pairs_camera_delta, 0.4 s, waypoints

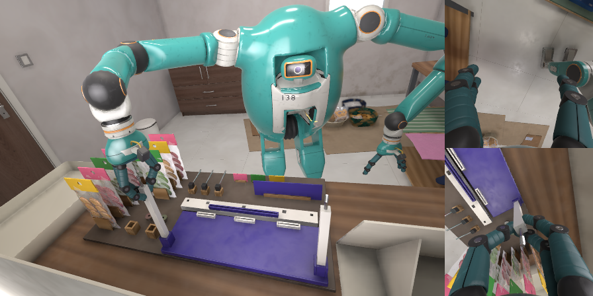R -183 98 525, 16 88 45, -64 44 -63, 0, tips 0 -11 144, 12 13 147, -12 -2 143. L 706 95 980, 17 84 52, -98 14 11, 126, tips 0 75 145, 12 -74 147, -12 -74 147. Base. Camera 1298, -18 -84 -52

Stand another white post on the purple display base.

R: position x=+3 y=+9 z=+3 rotation rx=+0.8 ry=-0.2 rz=+0.1 thumb thumb_x=+0 thumb_y=+11 thumb_z=-5 index index_x=+0 index_y=-21 index_z=-11 middle middle_x=+0 middle_y=+3 middle_z=+1
